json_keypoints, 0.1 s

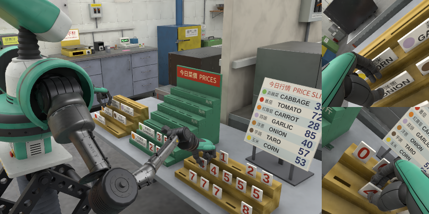R 506 -321 90, 21 0 -98, 98 -1 21, 6, tips 15 36 124, 23 58 125, 6 55 126, -10 40 66, -21 40 59. L 515 469 120, 20 0 -98, -98 2 -20, 18, tips 15 -31 124, 24 -63 125, 6 -63 125, -10 -40 66, -21 -39 59. Base. Camera -191 -930 662, 59 73 -35, 77 -64 -3
{"right": {"points": [480.7, -320.4, 206.9, 493.1, -320.7, 86.9, 518.1, -321.0, 92.2], "thumb": [15.0, 35.9, 124.3], "index": [23.4, 58.0, 124.8], "middle": [6.3, 54.9, 125.6], "ring": [-9.7, 40.2, 65.8], "little": [-21.1, 39.6, 59.4]}, "left": {"points": [490.9, 468.5, 237.4, 496.7, 468.9, 116.1, 533.6, 468.3, 123.7], "thumb": [15.1, -30.5, 124.3], "index": [24.2, -63.1, 125.0], "middle": [6.2, -63.4, 125.4], "ring": [-9.8, -40.2, 66.1], "little": [-21.5, -38.8, 59.3]}, "base": [0.0, 0.0, 0.000]}

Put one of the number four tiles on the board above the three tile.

{"right": {"points": [479.8, -320.2, 208.6, 492.2, -320.5, 88.6, 517.2, -320.8, 93.9], "thumb": [15.0, 34.7, 124.1], "index": [23.4, 55.0, 125.8], "middle": [6.3, 55.8, 125.6], "ring": [-9.7, 40.3, 65.4], "little": [-20.9, 39.6, 59.5]}, "left": {"points": [490.9, 468.6, 237.4, 496.6, 469.0, 116.0, 533.7, 468.4, 123.7], "thumb": [15.1, -30.4, 124.3], "index": [24.2, -63.2, 125.0], "middle": [6.2, -62.8, 125.4], "ring": [-9.8, -40.2, 66.3], "little": [-21.3, -38.9, 59.2]}, "base": [0.1, -0.1, 0.000]}
